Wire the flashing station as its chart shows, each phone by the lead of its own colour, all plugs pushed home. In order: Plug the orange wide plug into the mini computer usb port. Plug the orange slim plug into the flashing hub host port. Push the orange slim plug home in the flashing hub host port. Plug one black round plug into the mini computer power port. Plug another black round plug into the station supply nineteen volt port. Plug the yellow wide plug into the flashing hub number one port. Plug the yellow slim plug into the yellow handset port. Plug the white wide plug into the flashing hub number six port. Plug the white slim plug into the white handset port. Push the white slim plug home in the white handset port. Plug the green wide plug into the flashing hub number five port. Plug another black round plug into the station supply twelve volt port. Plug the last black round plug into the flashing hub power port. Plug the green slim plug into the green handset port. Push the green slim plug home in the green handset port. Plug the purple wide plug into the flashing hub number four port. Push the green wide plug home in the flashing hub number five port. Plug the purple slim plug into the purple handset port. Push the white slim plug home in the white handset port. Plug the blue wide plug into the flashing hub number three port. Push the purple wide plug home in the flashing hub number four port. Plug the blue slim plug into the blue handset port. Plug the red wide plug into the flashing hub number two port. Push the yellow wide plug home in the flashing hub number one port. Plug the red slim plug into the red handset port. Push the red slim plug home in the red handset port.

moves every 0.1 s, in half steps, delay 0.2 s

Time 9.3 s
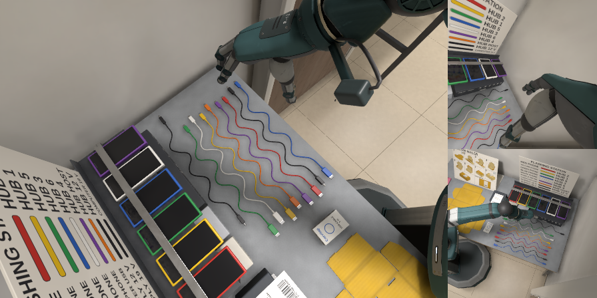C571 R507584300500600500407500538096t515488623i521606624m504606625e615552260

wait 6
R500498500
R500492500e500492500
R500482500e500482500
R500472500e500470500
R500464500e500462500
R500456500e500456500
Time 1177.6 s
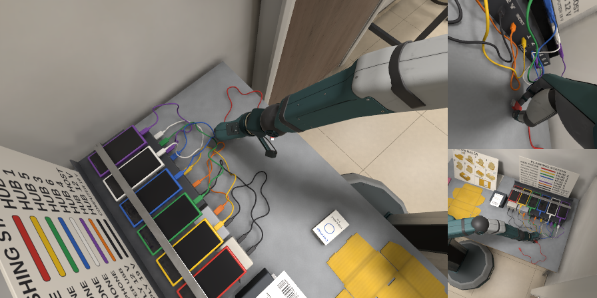C571 R492677317497594533400499493005t514532624i516560624m507545564e571556288

R492502511465546508500
R492502511467546511500
R493502513468546513500
R495504512468546513500
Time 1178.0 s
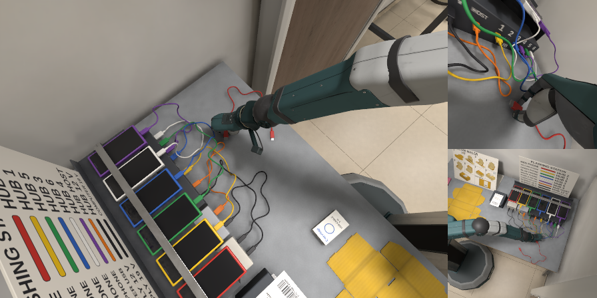C571 R490677318502600509403499525005t514533624i516560625m507545565e572557289

R498504513470546516500t502505499
R500504512472546520500t502504499m500499501
R502504512472544524500
R501506511473542526500t502505499i501496499
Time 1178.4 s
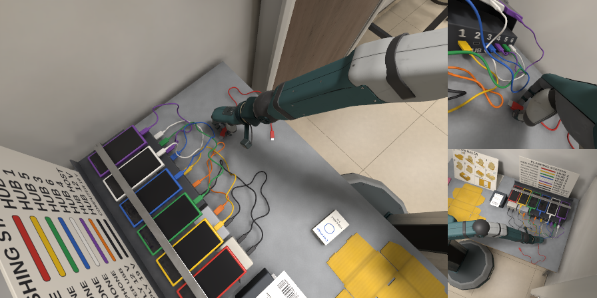C571 R489677319494599490414500552004t515533624i516561625m507545565e573559291

R501508511475542530500
R503508510474540532500
R505510509476538536500i500496499
R505512509478534539500
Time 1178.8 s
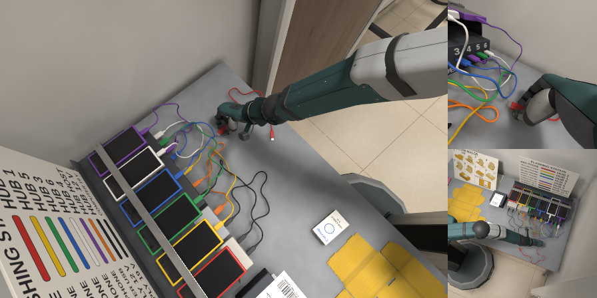C571 R488677321468592475437499578004t515534624i516561625m507544566e573559293

R507514508478532544500
R509514509479528546500
R509516509481524549500
R508518507483520548500
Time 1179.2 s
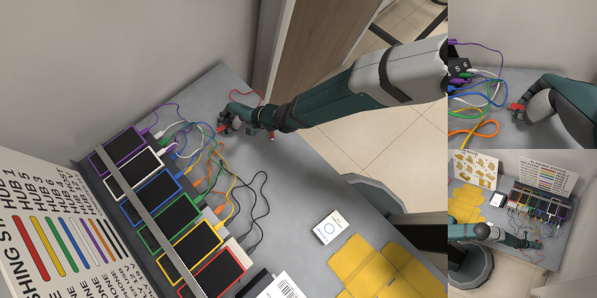C571 R488677322439575473459500591004t516533624i516561625m507544566e574564294

R506516503489512534500
R504516503495506516500
Rt498505499
hold
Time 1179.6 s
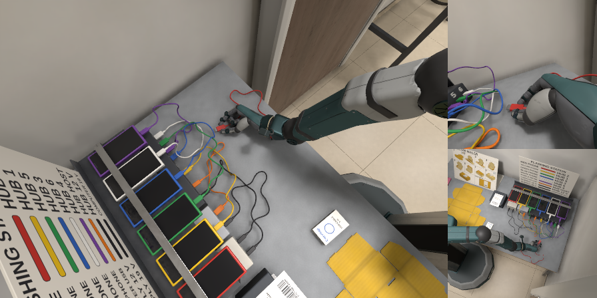C571 R488678323416549476472500596004t517533624i516559625m507544566e575575294

hold
hold
Rt498511496i500495498
Rt498517494i501489496m500501499
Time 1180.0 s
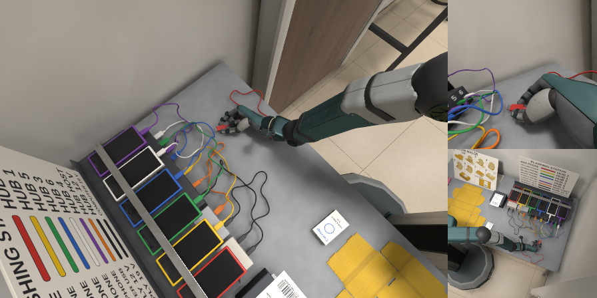C571 R488678323415546476473500596004t517533624i516559625m507544566e575577294

Rt499519493i502487495
Rm500501498
Rt499518494
Rt498517494
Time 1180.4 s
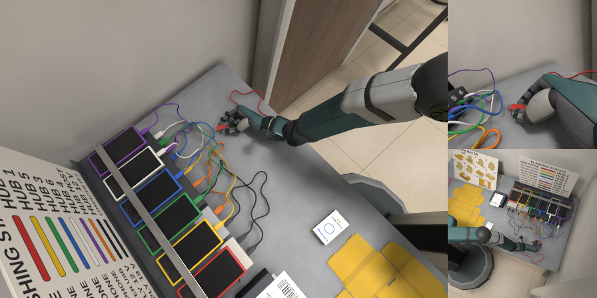C571 R488678323415546476473500596003t517533624i516559624m507545565e575577294

hold
hold
R501504502
R501498502
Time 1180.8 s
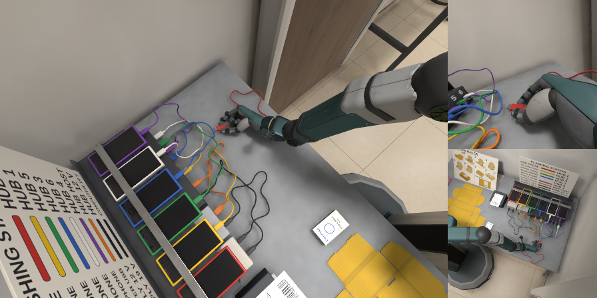C571 R488678323415546476473500596003t518534624i517559624m507545564e575577294

R501490502
R501482502
R500472500t499514495i501489496m500500499
R499468498t501506498i500494498
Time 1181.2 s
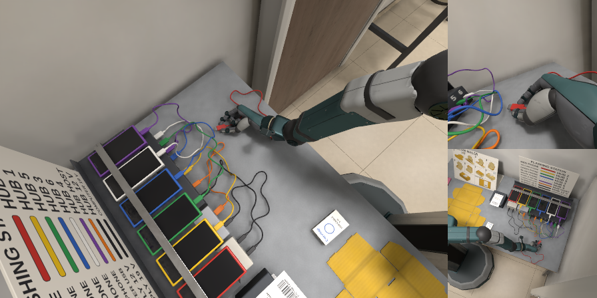C571 R488677323415547476473500596002t516535623i516559624m507545564e575575294

R499476498t502504499i500496499
R500490500
hold
Rt502505499
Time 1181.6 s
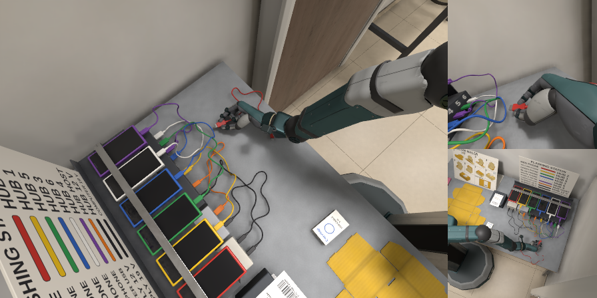C571 R488672324415547476473500596001t513536623i516559624m507545563e574569294

hold
hold
hold
hold
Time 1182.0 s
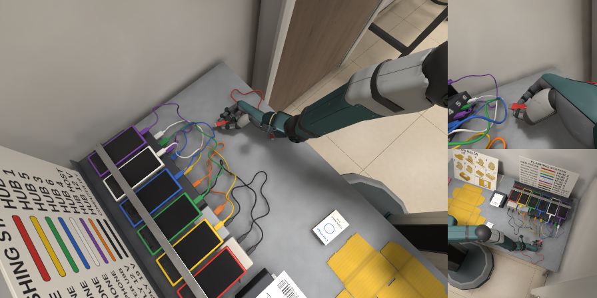C571 R488672324415547476473500596001t515536623i516560625m507545563e574569294

hold
hold
hold
hold
hold
